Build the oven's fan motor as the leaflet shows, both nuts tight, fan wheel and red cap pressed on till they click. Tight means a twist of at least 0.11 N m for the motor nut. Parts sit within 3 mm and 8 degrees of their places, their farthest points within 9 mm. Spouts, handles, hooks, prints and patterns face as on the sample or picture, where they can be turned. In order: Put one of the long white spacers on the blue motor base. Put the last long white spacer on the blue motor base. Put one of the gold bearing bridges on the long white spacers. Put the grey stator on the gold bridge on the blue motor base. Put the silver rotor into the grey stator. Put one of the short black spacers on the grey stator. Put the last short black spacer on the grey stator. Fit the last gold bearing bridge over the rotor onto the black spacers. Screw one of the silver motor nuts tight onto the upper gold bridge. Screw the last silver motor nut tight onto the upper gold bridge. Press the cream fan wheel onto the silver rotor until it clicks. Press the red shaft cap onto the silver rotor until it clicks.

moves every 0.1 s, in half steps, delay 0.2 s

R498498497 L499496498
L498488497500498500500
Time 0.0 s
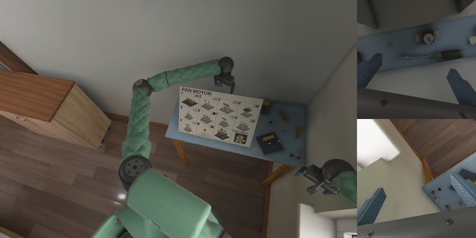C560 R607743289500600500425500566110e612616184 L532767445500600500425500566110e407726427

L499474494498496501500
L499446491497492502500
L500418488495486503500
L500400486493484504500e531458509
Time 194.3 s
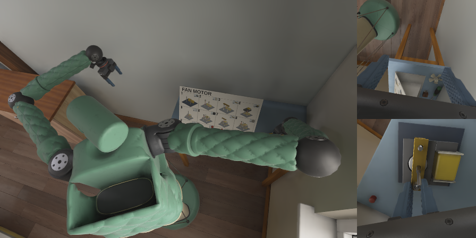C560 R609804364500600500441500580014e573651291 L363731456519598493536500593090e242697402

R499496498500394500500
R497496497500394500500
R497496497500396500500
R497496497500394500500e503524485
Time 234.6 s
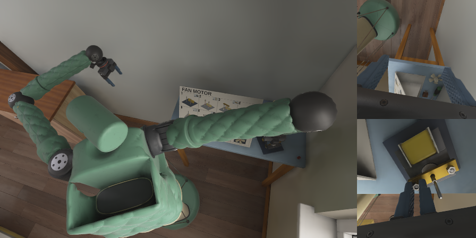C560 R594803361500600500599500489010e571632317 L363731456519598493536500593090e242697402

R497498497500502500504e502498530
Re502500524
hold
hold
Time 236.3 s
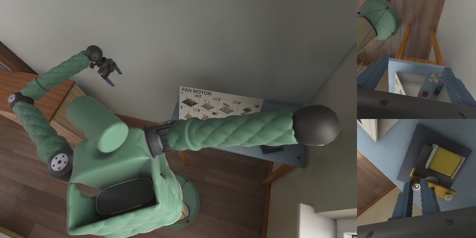C560 R594803361500600500562500579014e571636307 L363731456519598493536500593090e242697402

R499496496500390500500
R497496497500388500500
R497498497500390500500e505526475
R499498498500390500500
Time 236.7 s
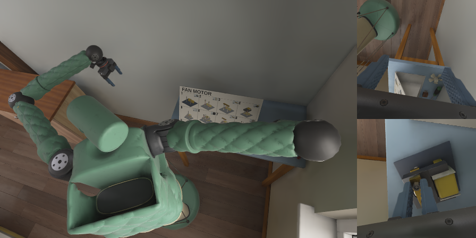C560 R594803361500600500487500599014e571640298 L363731456519598493536500593090e242697402

R500498497500390500500
R499496498500390500500e504520483
R497496497500392500500
R497498497500388500500
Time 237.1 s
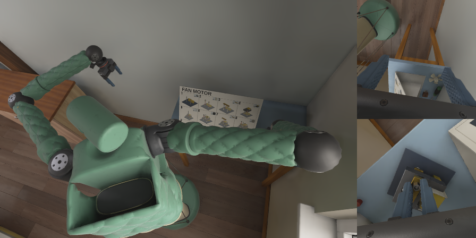C560 R594803361500600500419500559014e571644293 L363731456519598493536500593090e242697402

R499498498500388500500e504518489
R499496498500388500500
R500496497500388500500
R499496496500390500500e504516492
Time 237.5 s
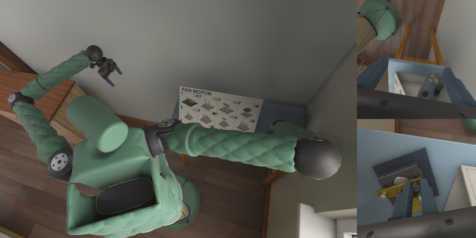C560 R594803361500600500401500484014e571647288 L363731456519598493536500593090e242697402

R499498498500388500500
R499498498500390500500
R497498497500388500500e505512496
R497496497500388500500
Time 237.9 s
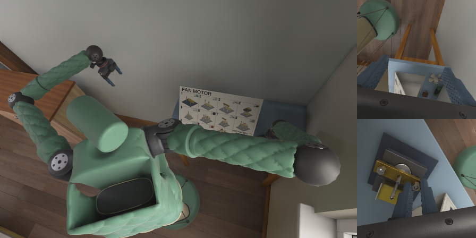C560 R594803361500600500444500417014e570650285 L363731456519598493536500593090e242697402

R497496497500398500500
R500496497500434500500e504508502
hold
R499498498502496499500
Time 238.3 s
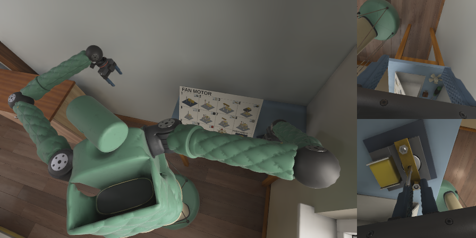C560 R594803361500600500518500402014e570651284 L363731456519598493536500593090e242697402

R497498497502500499492
hold
hold
hold
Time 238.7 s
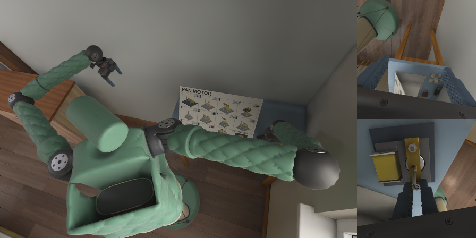C560 R594803361501600500530500405014e570651283 L363731456519598493536500593090e242697402

hold
hold
R497498497500544500504
R497500497500590500500e509500516
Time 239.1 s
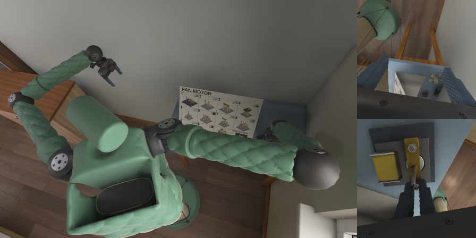C560 R594803361501600500530500405010e570651283 L363731456519598493536500593090e242697402

R497500497500612500500
R497502497500612500500e509502516
R497502497500612500500
R497502497501610502500
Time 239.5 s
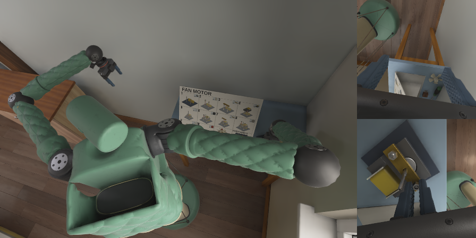C560 R594803361501600500470500405010e570650284 L363731456519598493536500593090e242697402

R499502496501610502500e507498520
R499502496500612500500e507498518
R499502496500614500500
R497502497500612500500
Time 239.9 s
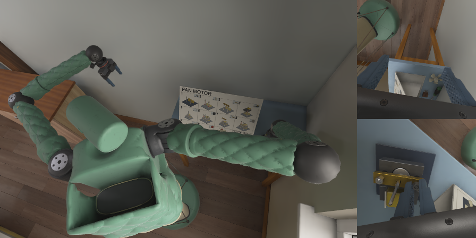C560 R594803361500600500411501455010e570649286 L363732456519598493536500593090e242697402

R497502497500612500500e509494526
R497502497500612500500
R497502497500612500500
R497502497500612500500e507494530
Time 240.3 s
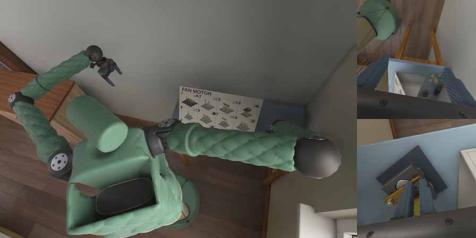C560 R594803361501600500406501533010e571646290 L363731456519598493536500593090e242697402

R497502497500612500500
R497502497501612502500
R497502497501614502500e508490535
R497502497500612500500
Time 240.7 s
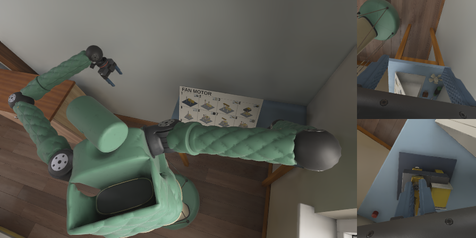C560 R594803361501600500458500591010e571644294 L363731456519598493536500593090e242697402

R497502497500610500500e508488540
R497502497500610500500
R497502497500614500500e507488546
R497502497500610500500
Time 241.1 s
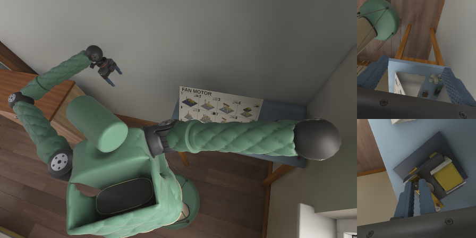C560 R594804361500600500538500593010e571640300 L363732456519598493536500593090e242697402

R497502497500612500500
R497502497500606500500
R497502497500582500500e504490551
R497502497500556500500
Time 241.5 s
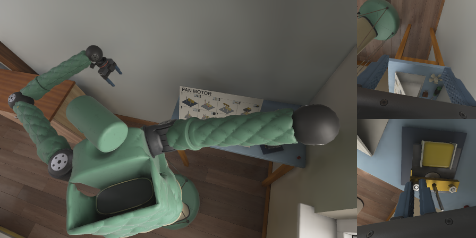C560 R594804361500600500592500538010e572636309 L363731456519598493536500593090e242697402

R497502497500540500500
R497502497500536500500
R497502497500536500500
R497502497500536500500e503490560
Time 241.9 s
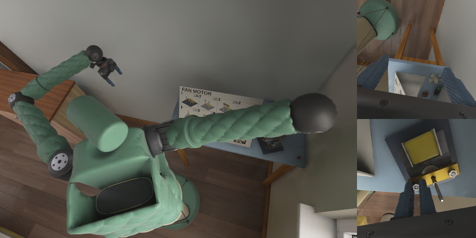C560 R594804361500600500600500499010e571633316 L363731456519598493536500593090e242697402

R497500497500524500500e502488564
R497498497500510500510e501492551
R497498497500502500504
hold
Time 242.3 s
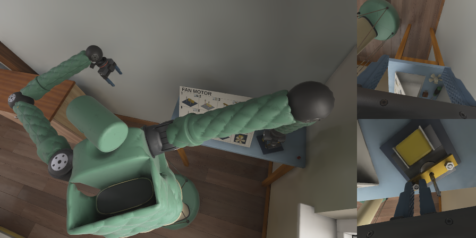C560 R594804361500600501598500478010e571630324 L363731456519598493536500593090e242697402

hold
hold
hold
hold
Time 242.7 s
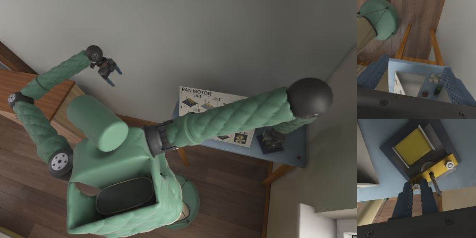C560 R594804361500600500597500478014e571629326 L363731456519598493536500593090e242697402

hold
hold
R499496498500454500500
R499496496500410500500
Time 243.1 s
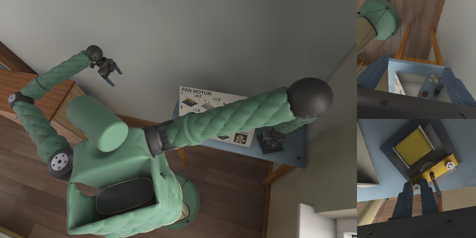C560 R594804361500600500598500478014e571629327 L363731456519598493536500593090e242697402

R499496496500392500500
R499496496500390500500
R499496498500388500500
R497496500500390500500
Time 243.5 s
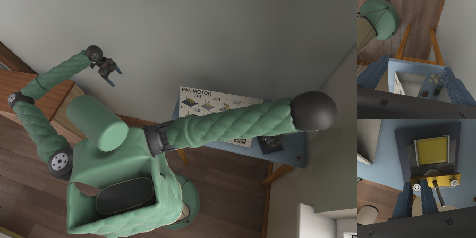C560 R594804361500600500592500538014e571632317 L363731456519598493536500593090e242697402

R497498500500390500500e505530454
R499498498500390500500
R500496497500390500500
R499496496500388500500e503526466
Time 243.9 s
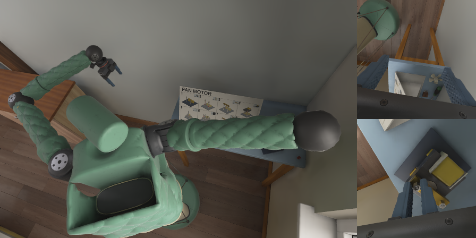C560 R594804361500600500537500593014e571637305 L363731456519598493536500593090e242697402

R499498496500388500500
R497498497500390500500
R499496498500390500500e504522481
R499496498500390500500
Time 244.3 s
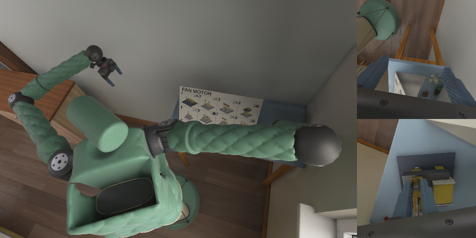C560 R594804361500600500458500591014e571642297 L363731456519598493536500593090e242697402

R499498498500390500500
R497498497500390500500e504520486
R497496497500388500500
R500496497500390500500e502518487
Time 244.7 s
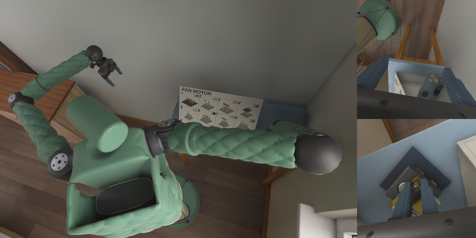C560 R594804361500600500405500533014e571645292 L363731456519598493536500593090e242697402

R500498497500388500500
R499498498500390500500
R499496498500388500500e505514493
R499496498500388500500
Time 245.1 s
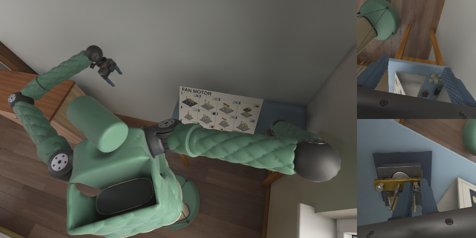C560 R594804361500600500411500455014e571648287 L363731456519598493536500593090e242697402

R499496496500390500500e502514490
R499498496500388500500
R497498497500388500500
R497496497500398500500e504512499
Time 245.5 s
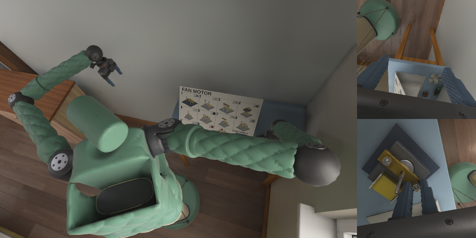C560 R594803361500600500472500404014e570650285 L363732456519598493536500593090e242697402

R499496498500432500500
hold
R497498497502496499500
R497498497502500499492
